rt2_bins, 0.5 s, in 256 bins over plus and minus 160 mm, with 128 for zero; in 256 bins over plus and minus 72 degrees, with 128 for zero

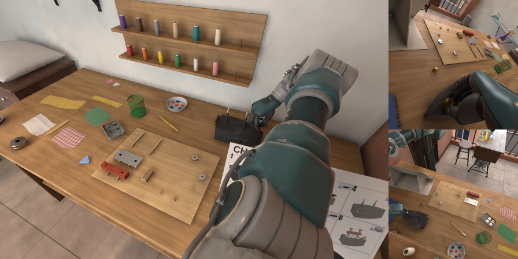R 144 -707 110, -1 0 -100, 71 70 -1, 3, tips 15 37 124, 24 55 125, 6 56 125, -10 40 64, -21 39 58. Base. Head -60 45. Camera 92 -78 658, 36 -61 -71, -86 -51 0

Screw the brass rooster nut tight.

0 129 130 129 127 128 62 255 128 130 127 128 126 127 128 126 127 128 128 125 128 128 126 128 128 128 128 128
